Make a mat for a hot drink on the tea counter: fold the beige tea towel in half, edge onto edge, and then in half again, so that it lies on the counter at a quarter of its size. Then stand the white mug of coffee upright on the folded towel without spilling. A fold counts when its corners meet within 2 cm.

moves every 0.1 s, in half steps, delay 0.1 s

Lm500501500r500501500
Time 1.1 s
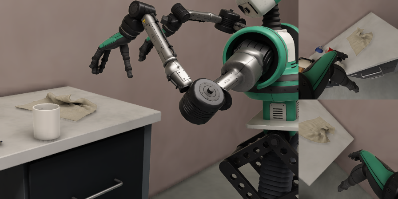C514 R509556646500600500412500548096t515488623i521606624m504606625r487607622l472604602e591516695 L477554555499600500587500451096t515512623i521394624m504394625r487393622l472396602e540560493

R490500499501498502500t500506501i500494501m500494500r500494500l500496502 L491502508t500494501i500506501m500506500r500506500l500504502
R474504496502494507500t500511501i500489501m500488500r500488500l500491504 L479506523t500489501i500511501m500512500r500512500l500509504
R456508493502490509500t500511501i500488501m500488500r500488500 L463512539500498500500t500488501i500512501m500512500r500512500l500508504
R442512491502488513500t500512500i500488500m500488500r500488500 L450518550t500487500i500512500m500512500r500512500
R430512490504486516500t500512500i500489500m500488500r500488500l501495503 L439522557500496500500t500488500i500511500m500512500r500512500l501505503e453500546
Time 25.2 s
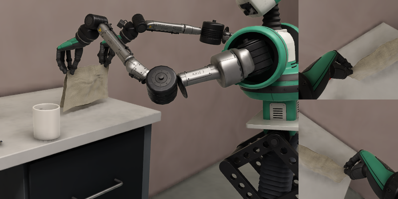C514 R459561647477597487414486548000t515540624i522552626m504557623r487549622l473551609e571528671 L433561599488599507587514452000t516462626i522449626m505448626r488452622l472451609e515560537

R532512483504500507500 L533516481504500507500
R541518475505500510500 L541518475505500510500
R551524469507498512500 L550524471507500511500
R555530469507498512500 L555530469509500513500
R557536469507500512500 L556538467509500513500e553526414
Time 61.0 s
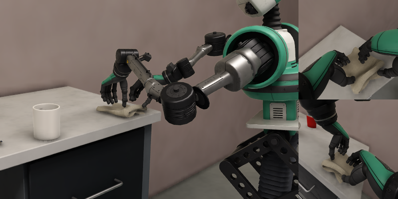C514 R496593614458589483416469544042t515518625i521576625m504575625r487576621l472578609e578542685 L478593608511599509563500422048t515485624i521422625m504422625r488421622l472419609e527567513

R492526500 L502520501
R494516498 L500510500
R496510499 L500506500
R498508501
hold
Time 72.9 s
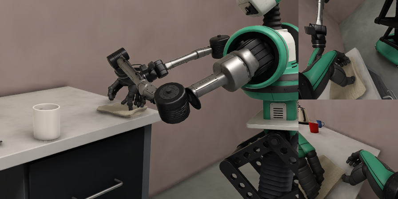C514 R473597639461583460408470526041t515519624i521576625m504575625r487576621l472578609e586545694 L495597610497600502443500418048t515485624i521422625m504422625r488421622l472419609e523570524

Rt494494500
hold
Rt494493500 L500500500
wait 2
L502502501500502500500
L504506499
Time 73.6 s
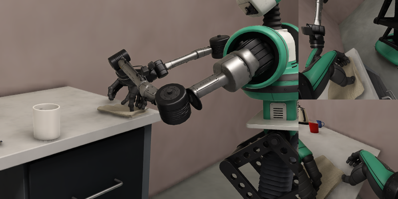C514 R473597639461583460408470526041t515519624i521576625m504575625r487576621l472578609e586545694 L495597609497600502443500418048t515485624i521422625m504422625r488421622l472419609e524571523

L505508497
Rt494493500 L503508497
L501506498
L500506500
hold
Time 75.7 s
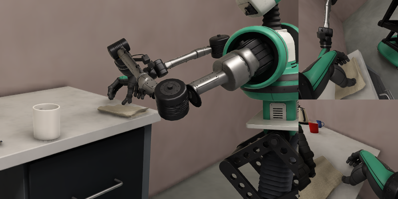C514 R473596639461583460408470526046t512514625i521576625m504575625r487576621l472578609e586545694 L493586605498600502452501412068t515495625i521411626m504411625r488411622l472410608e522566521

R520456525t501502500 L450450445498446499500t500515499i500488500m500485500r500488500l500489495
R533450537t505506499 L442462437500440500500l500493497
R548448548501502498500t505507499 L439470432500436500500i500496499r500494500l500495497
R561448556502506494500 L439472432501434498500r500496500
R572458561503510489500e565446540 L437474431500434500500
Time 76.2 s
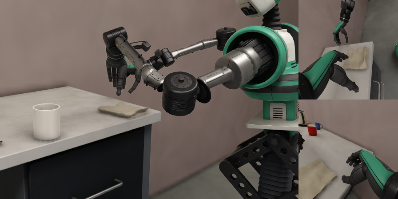C514 R481584648461584462409470527043t514517624i521576625m504575625r487576621l472578609e593537701 L478575590498600501504501400096t515512623i521396625m504393626r488395622l472397603e527559507

R577470565507516483500e567446535 L435474431500436500500
R581476566508518479500e567452528 L435472431500436500500e519464466
R583478564508518479500e570462525 L437474431500436500500
R583478564508518479500e569466521 L438476429500436500500
R581480564508518479500 L438482429498436499500
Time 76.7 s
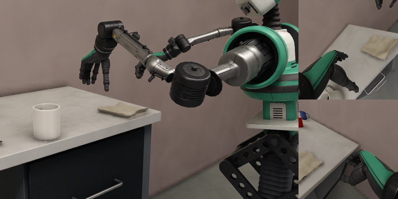C514 R502577666469591472410481539042t514518624i521576625m504575625r487576621l472578609e611525710 L461568571499600500560501420096t515512623i521394624m504393626r488393622l473399604e532550497

R573482557508516481500 L436490433498436499500
R562484550507514483500 L438498434498436499500
R547488539506510487500 L438506434500436500500
R534490527503506490500 L440508434500434500500
R518496516502504494500 L440508436498436499500
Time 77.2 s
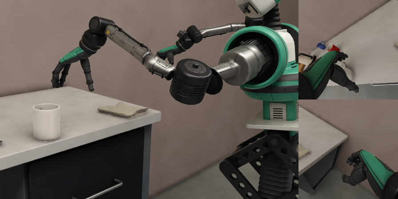C514 R519573679478596481414490550042t514518624i521576625m504575625r487576621l472578609e627521714 L445566552499600500595501467096t515512623i521394624m504393626r488393622l473399604e532548497

L441510439498438499500
L448510445498446499500
L457508454498454499500
L468504467498464499500
L477502479498476499500
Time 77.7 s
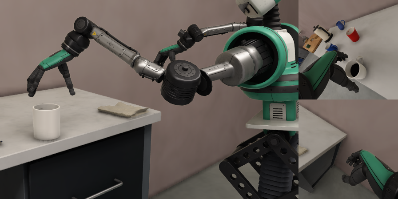C514 R520573681479596482414491551042t514518624i521576625m504575625r487576621l472578609e629521714 L431568537500600500598500517096t515512623i521394624m504393626r488393622l473399604e526550504

L489502488498488499500
hold
R501498498
L501500502
hold
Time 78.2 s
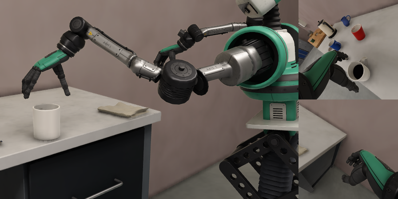C514 R520572681479596482414491551042t514518624i521576625m504575625r487576621l472578609e629521714 L429568535501600500597500525096t515512623i521394624m504393626r488393622l473399604e524551507

hold
hold
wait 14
L499512502
L501526504
L500538506
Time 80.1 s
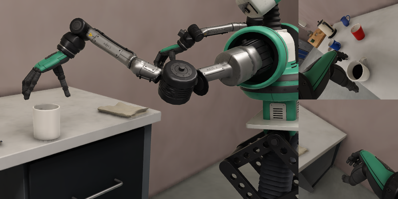C514 R520572681479596482414491551042t514518624i521576625m504575625r487576621l472578609e629521714 L429571536500600500597500525096t515512623i521394624m504393626r488393622l473399604e525551507

L500544506
L501548504
L500544500501500502500
L500536500
L500524500
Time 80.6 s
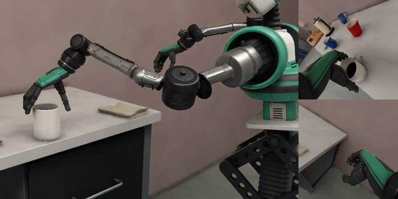C514 R520572681479596482414491551042t514518624i521576625m504575625r487576621l472578609e629521714 L429582537500600500597500525096t515512623i521394624m504393626r488393622l473399604e526554505

L500512500
hold
hold
L502500499
hold
Lt500494502i500504502m500502500r500502500l499503502
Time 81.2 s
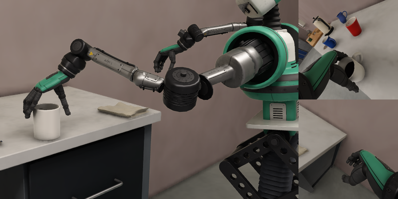C514 R520572681479596482414491551042t514518624i521576625m504575625r487576621l472578609e629521714 L429584537499600500597500525096t515512623i521394624m504393626r488393622l473399604e527555505

Lt500488502m500508500r500507500l499507504
L500500500t500485501i500501500m500512500r500512500l500511505
Lt500489500m500511500r500511500l500510503
Lt500492499m500511500r500511500
Lt500499500i499500500m500502500r500501500l500498499
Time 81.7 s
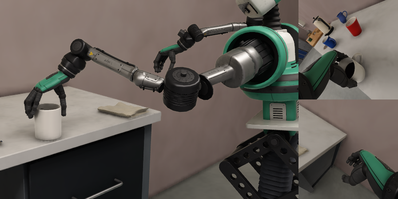C514 R520572680479596482414491551042t514518624i521576625m504575625r487576621l472578609e629521714 L429584537499600500597501525082t515498625i521397625m504404626r488404622l473410609e527555505

Lt501487501i499506502m500501500l500492498
Lt501474500i499512503m500503500
Lt501467498i500514503m500506500
R500500500 Lt501470497
Lt501470496i500514502m500509499r500501500l500501500
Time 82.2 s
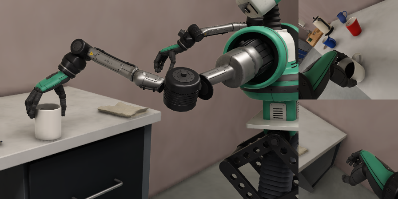C514 R520572681479596482414491551042t514518624i521576625m504575625r487576621l472578609e629521714 L429584537500600500597500525077t515495625i521400626m504407626r488406622l472405607e527555505

hold
L502500501500500500500
hold
L502490501t501473497m501512500
L501480502
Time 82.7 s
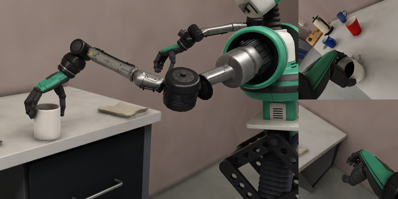C514 R520572681479596482414491551042t514518624i521576625m504575625r487576621l472578609e629521714 L429584537500600500597500525074t515493625i521403626m504405625r488406622l472406607e527555505

L503464505
L506452508e493484504
L515448519e495484503
L524454532e494490505
L535470550e497498503
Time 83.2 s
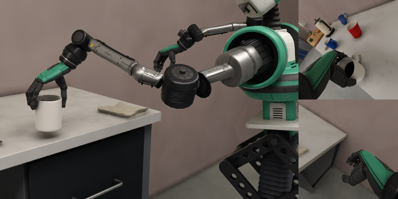C514 R520572680479596482414491551042t514518624i521576625m504575625r487576621l472578609e629520714 L430576539500600500597500525074t515493625i521403626m504406625r488406622l472406607e526553505

L542486561
L546494568
L550496571
L552494572
L550494569
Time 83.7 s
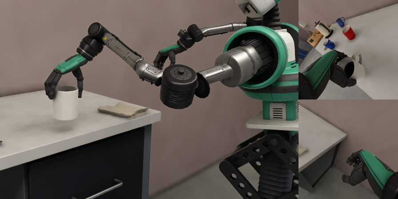C514 R520572681480596482414491551042t514518624i521576625m504575625r487576621l472578609e629521714 L441573555500600500597500525074t515493625i522403626m504406625r488406622l472406607e525554507

L550494571t501472497i499510502
L550494571
L550494571
L550494569e485508537
L550494569e484506539
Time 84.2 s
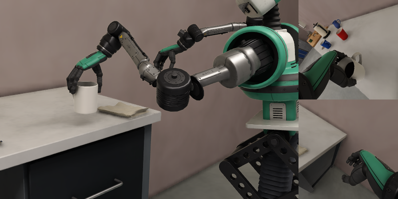C514 R520572681480596482414491551042t514518624i521576625m504575625r487576621l472578609e629521714 L454573574499600500597500525074t515494625i521402626m504406625r488406622l472406607e522558514

L550494571e482508545
L550496571e483512549
L548494571e484510554
L550494571e486504554
L550492571e482482545
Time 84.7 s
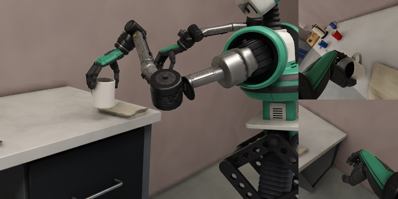C514 R520573681480596482414491551042t514518624i521576625m504575625r487576621l472578609e629521714 L467572592500600500597500525074t515494625i521402626m504406625r488406622l472406607e518560526

L550494569e479458535
L548496564e480450534
L542500556e486462533
L536508548e490476533
L524520532e495484517
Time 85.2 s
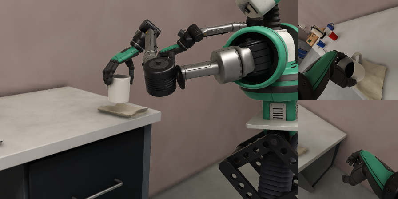C514 R520572681480596482414491551042t514518624i521576625m504575625r487576621l472578609e629521714 L479572610500600500597500525074t515494625i521402626m504406625r488406622l472406607e513552536

L513530519500500500500e498490506
L507528506i500510502m499511500e499492498
L503522503e499496496
L502512501e499498496
Le501498498
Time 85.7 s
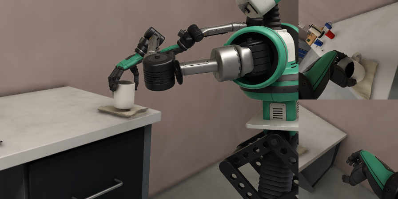C514 R520573681480596482414491551042t514518624i521576625m504575625r487576621l472578609e629521714 L483580615500600500597500525075t515494625i521402626m503406626r488406622l472406607e513550538

hold
hold
hold
hold
hold
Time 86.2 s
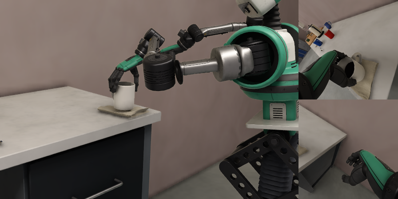C514 R520572681479596482414491551042t514518624i521576625m504575625r487576621l472578609e629521714 L483581615500600500597500525075t515494625i521401626m503406626r488406622l472406607e513550538

L502494499
hold
hold
hold
L500496500
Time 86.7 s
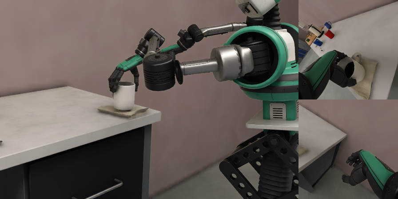C514 R520572681479596482414491551042t514518624i521576625m504575625r487576621l472578609e629521714 L483580615500600500597500525075t515494625i521401626m503406626r488406622l472406607e513550538

L500500500
L500504500
L501506498
L501504498
L502504499
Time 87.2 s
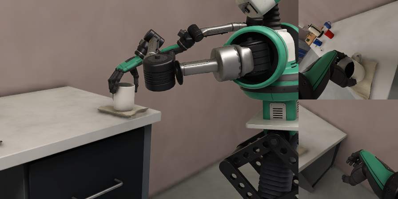C514 R520573681480596482414491551042t514518624i521576625m504575625r487576621l472578609e629521714 L483582615500600500597500525075t515494625i521401626m503406626r488406622l472406607e513550538

L502504501
L500504500
L500504500
L501504498
L500496500
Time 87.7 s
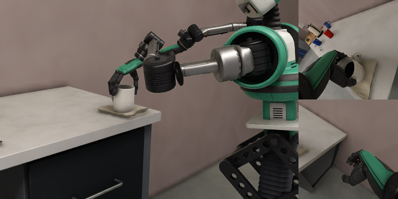C514 R520572681479596482414491551042t514518624i521576625m504575625r487576621l472578609e629521714 L483584615500600500597500525075t515494625i521401626m503406626r488406622l472406607e513551538

hold
Lt500472497i500510502m501511500
hold
L502496499
hold
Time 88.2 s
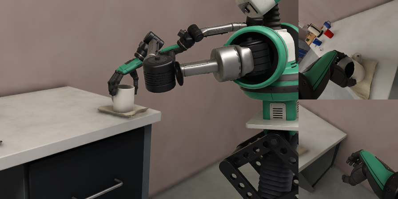C514 R520573681480596482414491551042t514518624i521576625m504575625r487576621l472578609e629521714 L483583615500600500597500525075t515494625i522401626m504406626r488406622l472406607e513551538

L502500501t500477498i499508502m500509500
Lt500491500i500503501m500504500
Lt500501500i500501500m500499500
Lt500501500i500501500r500498500l500498500
Lt500501500m500497500r500497500l501500500
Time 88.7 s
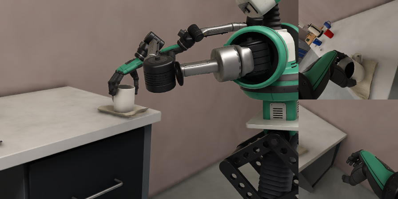C514 R520572681479596482414491551042t514518624i521576625m504575625r487576621l472578609e629521714 L483583615500600500597500525079t514496625i522399626m504406626r488406622l472406607e513551538

Li500498499m500497500r500496500l500498499
Lt501503500i500496499m500494500r500495500l500496498
Lt501512499i500494498m500491500r500490500l500491496
Lt501515498i499493498m500492500
Lt500511498i499496498l500495497
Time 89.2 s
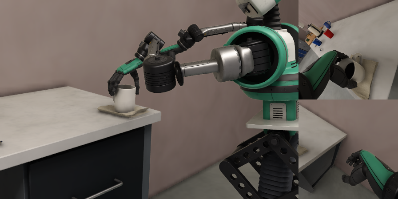C514 R520572681479596482414491551042t514518624i521576625m504575625r487576621l472578609e629521714 L483583615500600500597500525094t515506624i522397625m504397626r488397622l472398604e513551538

Lt500503499i499498499
hold
Ll500500501
Lm500499499l500501501
Ll499500500
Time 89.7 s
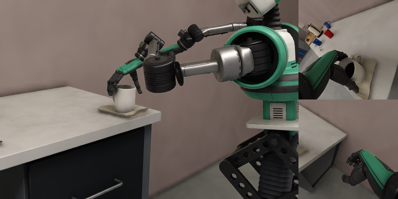C514 R520572681479596482414491551042t514518624i521576625m504575625r487576621l472578609e629521714 L483583615500600500597500525096t515513623i521394624m504394626r488394622l472395602e513551538

hold
Ll500499499
Ll500498499
L501498498
L501486498
L500468500e496478501
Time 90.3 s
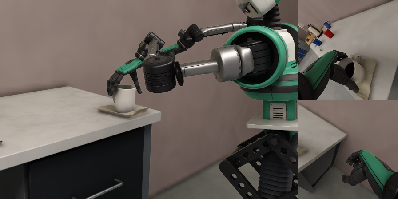C514 R520572681479596482414491551042t514518624i521576625m504575625r487576621l472578609e629521714 L483583615500600500597500525096t515513623i521394624m504393625r488394622l472397603e513551538

L500448500e493454502
L501432498e494436500
L494416492e496424493
L486412483e502416488
L477420472e507426477
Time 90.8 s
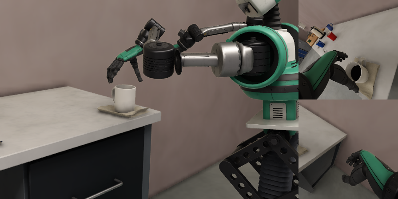C514 R520572681479596482414491551042t514518624i521576625m504575625r487576621l472578609e629520714 L482569615500600500597500525096t515513623i521394624m504393625r488394622l472395602e512538537

L470430466e510442474
L474450467
L480464475
L489480486
hold
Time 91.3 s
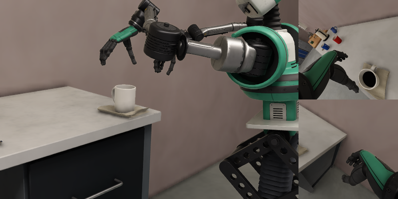C514 R520572680479596482414491551042t514518624i521576625m504575625r487576621l472578609e629521714 L476553607500600500597500525096t515513623i521394624m504393625r488394622l472395602e514526532

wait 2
L500500500
hold
L500502500
hold
L500500500
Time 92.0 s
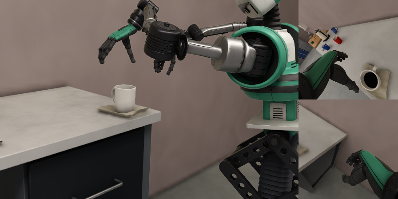C514 R520572681479596482414491551042t514518624i521576625m504575625r487576621l472578609e629521714 L476552607500600500597500525096t515513623i521394624m504393625r488394622l472395602e514526531

hold
hold
hold
hold
hold
